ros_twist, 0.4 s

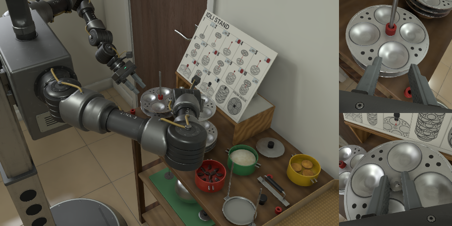R 532 -231 1060, 58 51 -64, 66 -75 0, 19. L 455 68 968, 39 -67 -63, -87 -50 -1, 42. Base. Camera -102 -1129 1962, 39 65 -65, 86 -51 0

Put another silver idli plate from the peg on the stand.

right_twist: {linear: {x: -0.015, y: 0.199, z: 0.112}, angular: {x: 0.00, y: 0.00, z: -0.26}}
right_gripper: {position: 0.000}
left_twist: {linear: {x: -0.133, y: 0.024, z: -0.110}, angular: {x: 0.20, y: 0.12, z: -0.35}}
left_gripper: {position: 0.042}
cmd_vel: {linear: {x: 0.000, y: 0.000}, angular: {z: 0.000}}
